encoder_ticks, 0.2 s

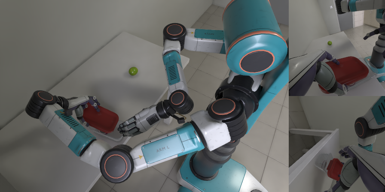R joints 95 -14 -99 115 -155 85 -150, 357 272 119, 76 -5 -64, 6 100 -1, 93, tips 15 -20 116, 21 114 113, 4 115 116, -12 115 113, -29 111 91. L joints 69 52 -40 67 107 -109 -53, 522 342 118, -37 -8 -93, -21 98 0, 76, tips 15 -2 123, 23 -78 124, 5 -108 121, -8 -28 64, -17 -31 56. Torso joints 277. Camera 102 567 802, 34 -50 -80, -83 -56 -1
3135,1894,927,3360,286,3020,346,93,15,-20,116,21,114,113,4,115,116,-12,115,113,-29,111,91,2830,2637,1597,2808,3262,811,1441,76,15,-2,123,23,-78,124,5,-108,121,-8,-28,64,-17,-31,56,277

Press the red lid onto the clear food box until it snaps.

3075,1867,871,3323,194,2971,228,93,15,-20,116,21,114,113,4,114,117,-13,116,113,-29,112,90,2828,2636,1596,2805,3261,812,1438,61,15,-37,118,23,-81,124,6,-74,121,-9,-29,63,-17,-31,57,279
